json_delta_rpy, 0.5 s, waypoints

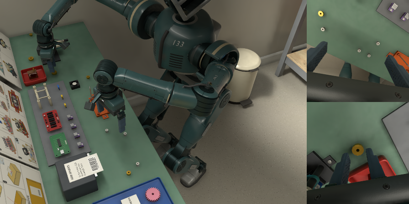R 466 -390 863, 0 0 -100, 61 79 0, 31. L 508 134 991, 0 0 -100, 0 -100 0, 110. Base. Camera 899 772 1839, -47 -51 -72, -75 66 2

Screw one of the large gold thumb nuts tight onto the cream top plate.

{"right": {"position": {"x": -0.9, "y": 0.2, "z": -27.3}, "rotation": {"roll": 0.1, "pitch": -0.3, "yaw": -1.0}}, "left": {"position": {"x": -0.1, "y": 0.3, "z": 0.0}}}
